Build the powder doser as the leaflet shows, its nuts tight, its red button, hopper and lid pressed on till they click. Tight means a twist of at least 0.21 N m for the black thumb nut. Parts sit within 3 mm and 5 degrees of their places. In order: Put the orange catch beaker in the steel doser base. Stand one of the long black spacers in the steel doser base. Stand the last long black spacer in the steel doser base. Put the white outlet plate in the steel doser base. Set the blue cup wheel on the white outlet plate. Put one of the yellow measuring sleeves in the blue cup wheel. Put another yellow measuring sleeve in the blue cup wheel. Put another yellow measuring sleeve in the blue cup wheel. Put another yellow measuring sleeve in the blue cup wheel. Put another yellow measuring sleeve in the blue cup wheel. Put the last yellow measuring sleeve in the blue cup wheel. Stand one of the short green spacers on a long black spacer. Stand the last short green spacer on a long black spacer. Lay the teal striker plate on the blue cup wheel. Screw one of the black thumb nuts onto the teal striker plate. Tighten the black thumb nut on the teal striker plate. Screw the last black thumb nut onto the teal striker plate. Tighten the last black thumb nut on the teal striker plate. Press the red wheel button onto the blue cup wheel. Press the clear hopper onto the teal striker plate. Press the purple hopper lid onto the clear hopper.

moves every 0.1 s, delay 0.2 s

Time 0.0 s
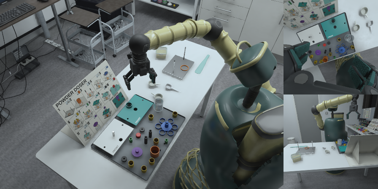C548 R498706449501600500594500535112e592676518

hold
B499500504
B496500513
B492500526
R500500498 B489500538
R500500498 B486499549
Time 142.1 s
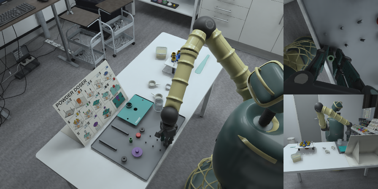C548 R533787419501600500462500592013e580669512

R500498500
R500491500
R500482500
R501476505500501500490e515493508
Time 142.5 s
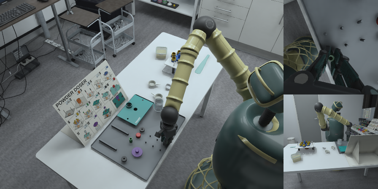C548 R533786419500600500462500592013e581669512

R502475511e519494514
R503480522e523497521
R504486532e526501527
R506488542500501500500e532503533
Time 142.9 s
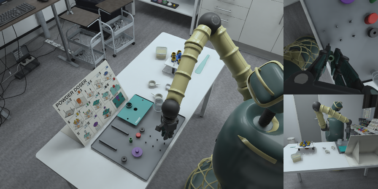C548 R534776424500600500462500593013e589666518

R506487548e537505535
R507487550501501500500e539507534
R507487550e540508532
R506487550e540508530
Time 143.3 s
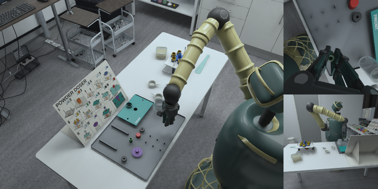C548 R537770444500600499464501593013e606669534

R506487551501501500500e540509527
R506488551e541511525
R507489551501501499500e539513523
R506490552501501499500e538513521
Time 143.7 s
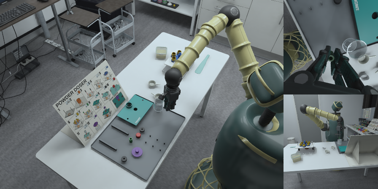C548 R540764467499600499464500593013e624674547

R506490551501501500500e537513519
R506491551501501500500e536514517
R506492552501501500500e534515515
R506492552e532515514
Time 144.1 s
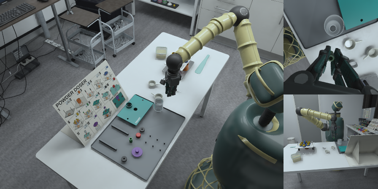C548 R543760490500600499466501594013e642680556

R506492552501501500500e530515512
R507492551e528515510
R507492552501501499500e526515508
R506492552e523513507
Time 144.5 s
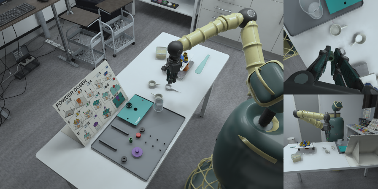C548 R546757513500600499467501594013e656688562

R505492551501501500500e521512506
R506491551501502500500e519512505
R506492552e517511504
R506492551e514509503
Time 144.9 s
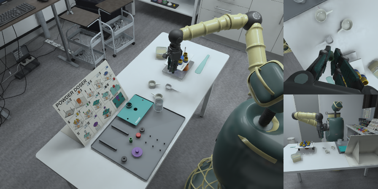C548 R549753536500600499469501595013e666694565

R505492546502501500500e511508503
R504494535
R502496524
R500497512
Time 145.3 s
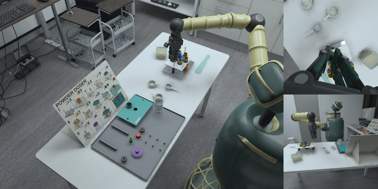C548 R552751556500600499470501595013e672698566

hold
hold
hold
hold
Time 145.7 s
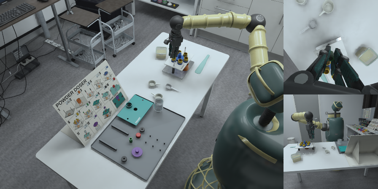C548 R552750559500600500470500595013e672698566

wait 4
R504504498
R508509498
R509511499
R506511499
R502509499
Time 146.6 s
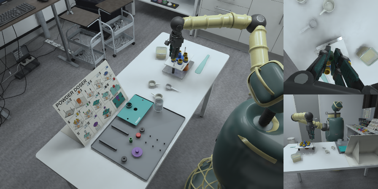C548 R554753559500600500470500595013e675700567

R500507499
R500506499
R500507499
R500508500
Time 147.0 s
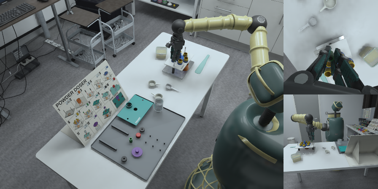C548 R555757558500600500470500595012e675701567

R500507500
R500504499
hold
hold
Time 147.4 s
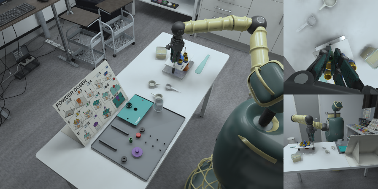C548 R555760558500600500470500595012e676702568

R499505500e500506502
R499510500
R499515500
R500515499
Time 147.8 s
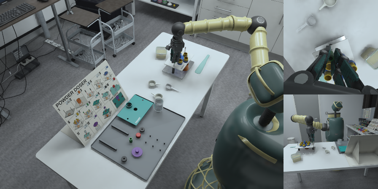C548 R555762558500600500470500595012e675704568

R500512499
R500507500
R499503499
hold
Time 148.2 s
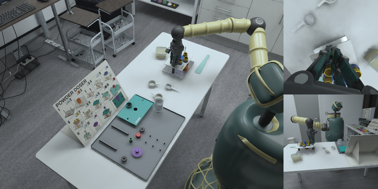C548 R555768558500600500470500595012e675705569

hold
R500500500500500500512
hold
hold
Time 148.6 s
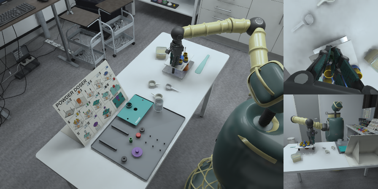C548 R555768558500600500470500595012e675705569

hold
R500498499
R500491499
R499482499
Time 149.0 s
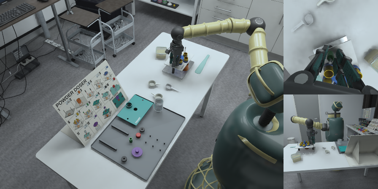C548 R555768558500600500470500595025e675705569

R499473498
R499469496e499492497
R495476490
R490486481500501500500
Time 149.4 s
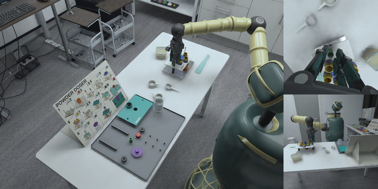C548 R555759558500600500470500595025e675702567

R485495471
R482502464
R478505459499501500500e472487496
R476505455e468488496
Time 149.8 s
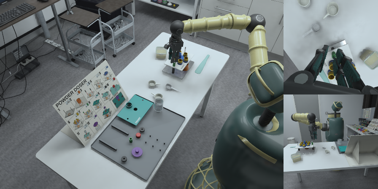C548 R550754548500600501471499596025e668696565

R476505454e467486493
R477505453500501500500e465485491
R476505453e464485490
R476505454e463485488
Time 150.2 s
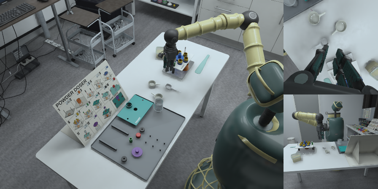C548 R540756529500600500472500596025e653689562

R476505454e463487487
R476505453499501501500e462487485
R476505453e461488484
R476504454499501500500e460489482
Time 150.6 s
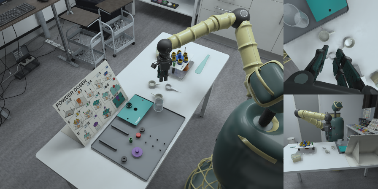C548 R529759508500600501473500596025e635682556

R476505454e460490480
R476506454500501501500e460491478
R476506454e461493478
R476506454e460494476
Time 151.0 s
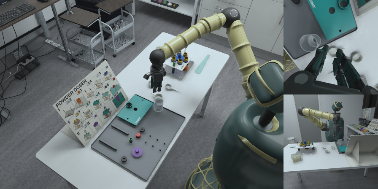C548 R518761488501600500474500597025e617677547

R477509454499501500500e460496474
R476510455e461498473
R476511455e462499472
R477512455499501501500e462501471
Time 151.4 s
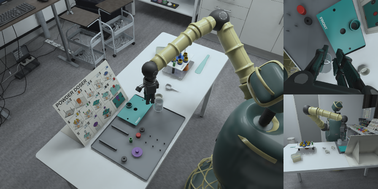C548 R508764467501600500475500597025e599675535

R477514455e463503470
R477515456500501500500e463505469
R477515456e464506468
R477515456500501501500e466507467
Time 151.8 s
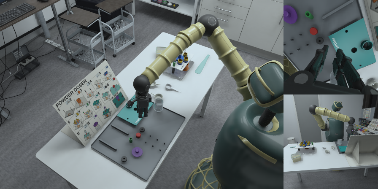C548 R497770447501600500477500597025e582676521

R478514458e469508467
R479513461499501501500e472508469
R483510470e479507476
R489507480e486505484
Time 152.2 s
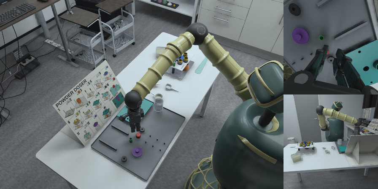C548 R488777428501600501478500597025e567680506

R495503491e494503493
R498500498
hold
hold
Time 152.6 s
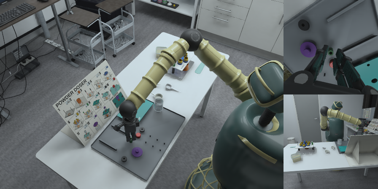C548 R483779421500600500478500598025e563681502

hold
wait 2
R501500501
hold
hold
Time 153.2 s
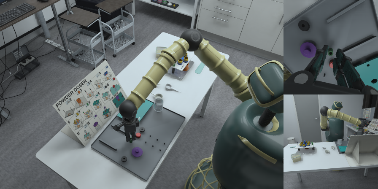C548 R483779421500600500478500598025e564681502

hold
R500508499
R500515499
R500516499
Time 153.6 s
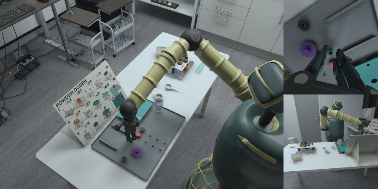C548 R484780421500600500478500598025e563681502

R501513499e495507500
R501508500
hold
hold
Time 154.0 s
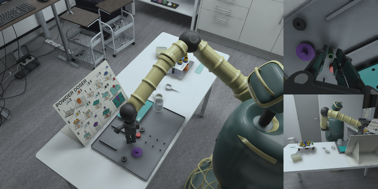C548 R484786421500600500478500598025e562684502

R500499499500500500484
hold
R500500500
hold
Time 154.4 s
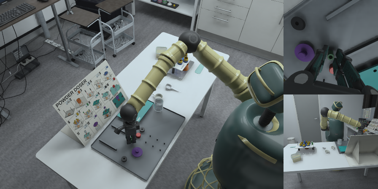C548 R484786421500600500478500598018e562684502

R500499500500500500495
R500491500500500500495
R501483501
R504480506
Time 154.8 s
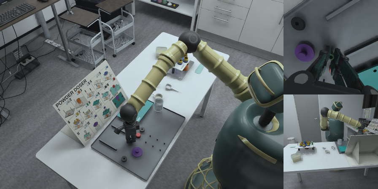C548 R484786421500600500478500598012e562683502

R508482514e513493513
R513484525e519493523
R518484535e525491528
R521483541e531491532
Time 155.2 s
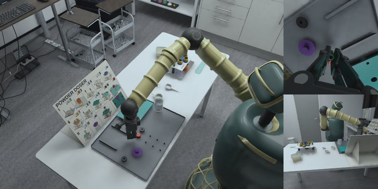C548 R486778425500600500478500598012e569679507

R523483544e535492534
R524482546e537493534
R524482546501500499500e537495532
R524483546e538496531
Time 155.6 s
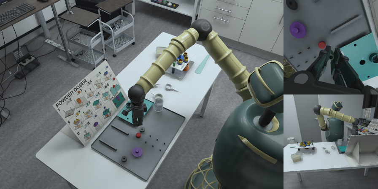C548 R496770444499600499478501598012e584675523

R524483546e540498530
R524485546e541500529
R524488547e541502527
R524490548e541504527
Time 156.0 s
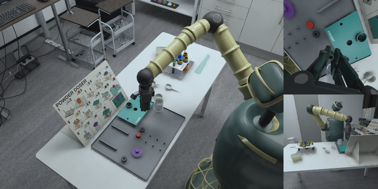C548 R507763464500600500478500598012e602674537

R525493547e541506526
R525495548e541508524
R525497548e541511523
R524499548e541512522
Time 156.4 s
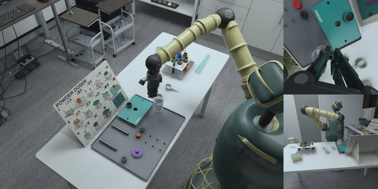C548 R518759486500600500478500598012e621677548

R524500549e541513520
R525499549e541514518
R525498549e541515516
R525496548e540515514
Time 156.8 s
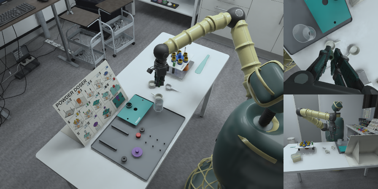C548 R529758507500600499478501598012e640684558

R525494548e538515512
R524492548e537514510
R524491548501500500500e535514508
R524489547e534514506
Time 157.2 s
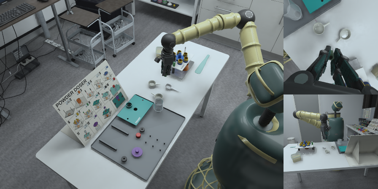C548 R540756528500600499478501598012e658691563

R524488547e531514505
R524489548e529514504
R524491548e527513503
R525493548e525515503
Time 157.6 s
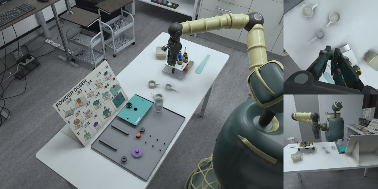C548 R551751549499600499478500598012e673698566

R525495548e523516503
R525497549e521515502
R524498549e519513501
R523499547e516512501
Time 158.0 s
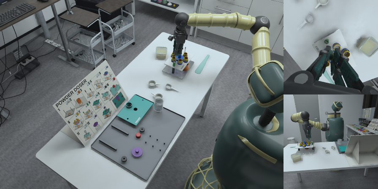C548 R562749571499600499478501598012e684705567

R522500544e513511501
R518501534e510509501
R512500523
R505499511
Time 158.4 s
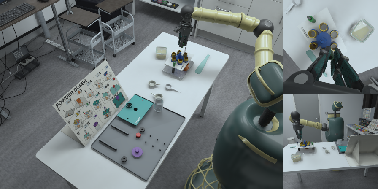C548 R573749591500600499478501598012e690710568

R501499503
hold
hold
hold
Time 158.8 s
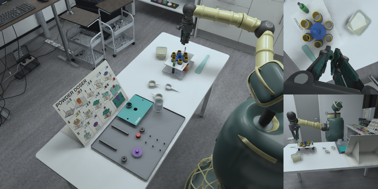C548 R575749595500600500478500598012e691710568

hold
R499499498
hold
R499499499
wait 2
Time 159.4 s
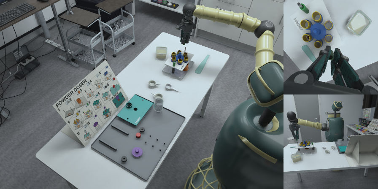C548 R575749595500600500478500598012e691710568

hold
R505504498
R509508497
R508510498
R505510498
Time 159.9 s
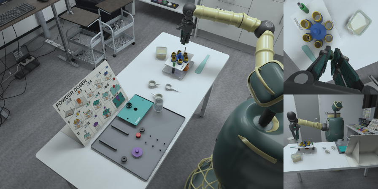C548 R576750595500600500478500598012e693712567

R502508498
R501506499
R500506499
R499507499
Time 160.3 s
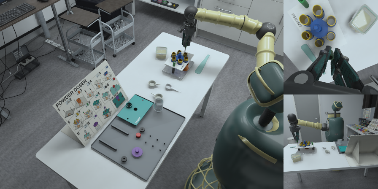C548 R578754594500600500478500598012e695714568

R499508499
R500507500
R500504500
hold
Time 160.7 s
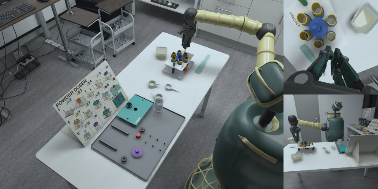C548 R578758594500600500478500598012e695715568

R499500499
hold
hold
R500505500
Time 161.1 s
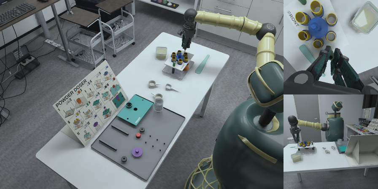C548 R578759594500600500478500598012e695715568

R500510500
R499514500
R499515500
R499512499
